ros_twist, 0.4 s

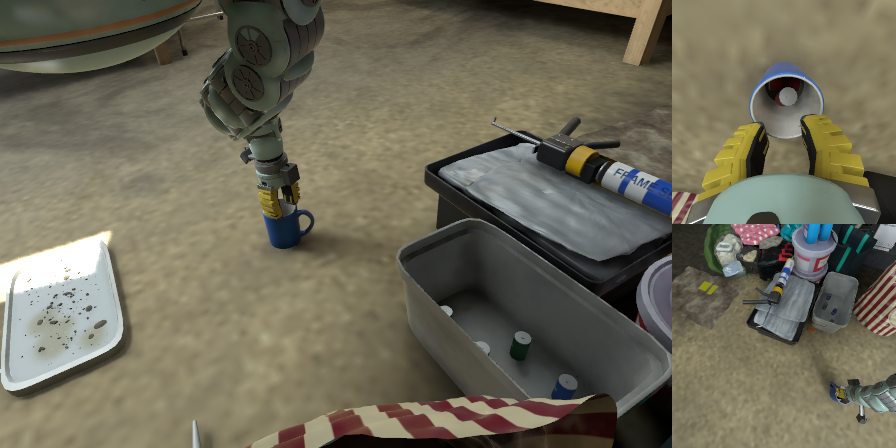R 88 248 113, 8 -1 -100, 30 95 1, 37. Camera 445 -448 658, -25 74 -62, 96 26 -8

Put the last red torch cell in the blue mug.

twist: {linear: {x: 0.000, y: 0.000, z: 0.000}, angular: {x: 0.00, y: 0.00, z: 0.00}}
gripper: {position: 0.040}
